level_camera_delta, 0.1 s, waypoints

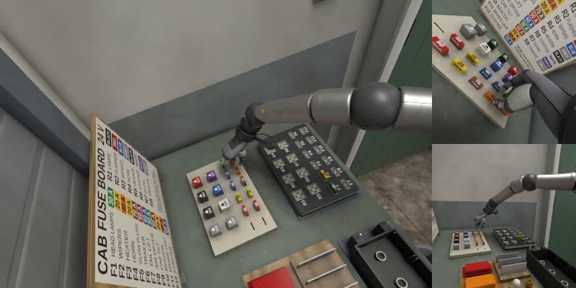R -61 670 449, 1 100 0, -94 1 -35, 9, tips 12 24 105, 13 54 105, 5 37 62, -8 34 55. Base. Camera 737, -15 77 63, 98 19 0

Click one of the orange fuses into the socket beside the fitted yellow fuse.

R499503501500500501501t500500500i500500500m500500500r500500500 B500500500
